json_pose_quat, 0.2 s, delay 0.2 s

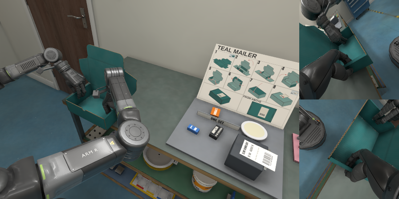R 535 -122 822, -4 -47 -88, 6 88 -47, 13, tips 15 34 122, 23 61 124, 6 63 124, -10 42 56, -22 41 51. L 539 120 851, 1 -5 -100, -5 100 -5, 3, tips 16 -40 122, 25 -57 125, 7 -59 124, -10 -43 56, -22 -42 51. Base. Camera 82 -540 1441, 67 36 -65, 49 -87 3
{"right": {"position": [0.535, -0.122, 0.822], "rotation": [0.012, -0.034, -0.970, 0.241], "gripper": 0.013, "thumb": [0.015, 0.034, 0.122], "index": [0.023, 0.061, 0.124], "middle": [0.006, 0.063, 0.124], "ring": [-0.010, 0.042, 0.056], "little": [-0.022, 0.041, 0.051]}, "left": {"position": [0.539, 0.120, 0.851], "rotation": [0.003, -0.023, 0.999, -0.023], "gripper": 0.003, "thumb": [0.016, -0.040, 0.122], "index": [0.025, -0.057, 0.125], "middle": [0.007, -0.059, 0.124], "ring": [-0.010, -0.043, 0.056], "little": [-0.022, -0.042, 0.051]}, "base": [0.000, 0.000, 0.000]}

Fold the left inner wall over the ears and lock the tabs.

{"right": {"position": [0.535, -0.123, 0.814], "rotation": [0.014, -0.035, -0.965, 0.259], "gripper": 0.000, "thumb": [0.016, 0.040, 0.121], "index": [0.023, 0.058, 0.123], "middle": [0.006, 0.059, 0.123], "ring": [-0.011, 0.043, 0.056], "little": [-0.021, 0.041, 0.051]}, "left": {"position": [0.539, 0.118, 0.842], "rotation": [0.000, -0.023, 1.000, -0.002], "gripper": 0.000, "thumb": [0.016, -0.050, 0.119], "index": [0.022, -0.051, 0.123], "middle": [0.006, -0.055, 0.122], "ring": [-0.010, -0.044, 0.055], "little": [-0.022, -0.042, 0.050]}}
